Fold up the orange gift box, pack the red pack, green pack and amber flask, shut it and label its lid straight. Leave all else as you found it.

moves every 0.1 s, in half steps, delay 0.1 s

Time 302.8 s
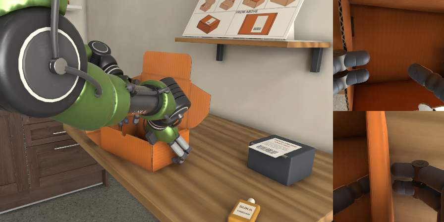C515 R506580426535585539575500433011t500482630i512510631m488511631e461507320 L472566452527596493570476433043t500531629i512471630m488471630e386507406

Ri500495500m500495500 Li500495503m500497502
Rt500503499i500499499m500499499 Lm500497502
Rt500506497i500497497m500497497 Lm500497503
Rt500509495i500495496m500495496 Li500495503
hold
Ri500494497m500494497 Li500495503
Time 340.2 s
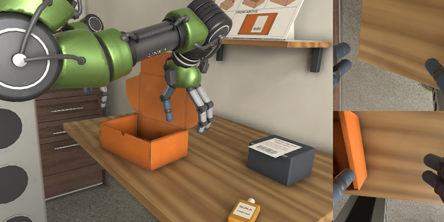C515 R510548409512598513573500432086t500448646i512551647m488551647e449507339 L437554496486594530563532429094t500556645i512445647m488445647e393516418

L607528588496510457500
L612528588496510457500
L612528588497512459500
L610524589498510462500
L607522593499510467500
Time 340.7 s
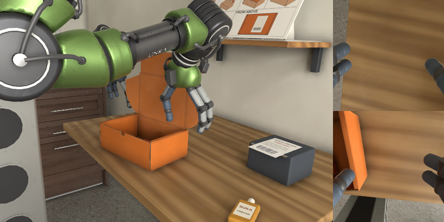C515 R510548409512598513573500432086t500448646i512551647m488551647e449507339 L458560513513595528564514424094t500556645i512445647m488445647e403520435

L606520596500508473500
L604516599503508480500
L603514602504506487500
L601510603506506490500
L602510605507506492500
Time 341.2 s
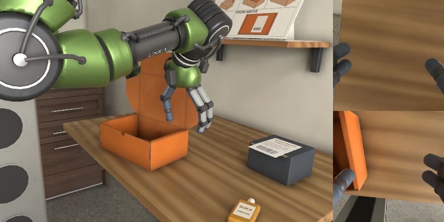C515 R510548409512598513573500432086t500448646i512551647m488551647e449507339 L479564532530592526561503420094t500556645i512445647m488445647e413520455

L600508606507506492500
L600508606507504492500
L599508604507504492500
L599508604508504494500
L599508604508504494500
